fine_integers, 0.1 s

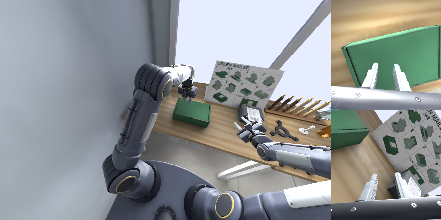R 502 -274 903, 87 24 -44, 50 -51 70, 35. L 570 42 895, 3 -18 -98, -27 -95 17, 30. Base. Camera 44 23 1447, 58 20 -79, 32 -95 0
50191,-27409,90343,20189,13335,14426,3523,57015,4187,89452,29347,-4011,758,3000,0,0,0

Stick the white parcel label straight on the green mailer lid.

51202,-33398,89561,17263,15344,14389,3523,58161,4655,90988,30417,-2140,462,3000,0,-2,-1
